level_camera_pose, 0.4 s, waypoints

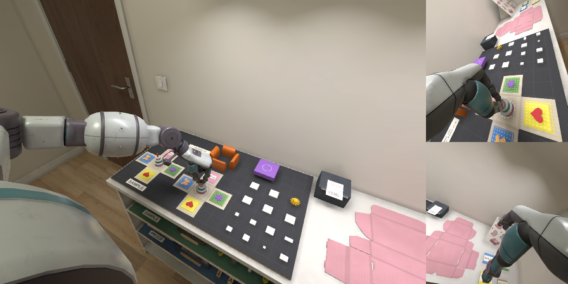R 695 190 65, 0 100 0, 63 0 77, 119, tips 21 -14 152, 30 130 154, 6 130 155. L -49 638 577, 1 100 0, -99 1 -10, 0, tips 22 -44 153, 25 -68 156, 9 -56 79. Base. Head 39 37. Camera 724, 0 60 80, 100 0 0
R674548266500600500563500577119t500500500i500500500m500500500 L488660394501600500401501490000t500500500i500500500m500500500 B500500500 E500500

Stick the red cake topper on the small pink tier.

R674547266 L488659394500600499400500490000t500501500i500499499m500500501
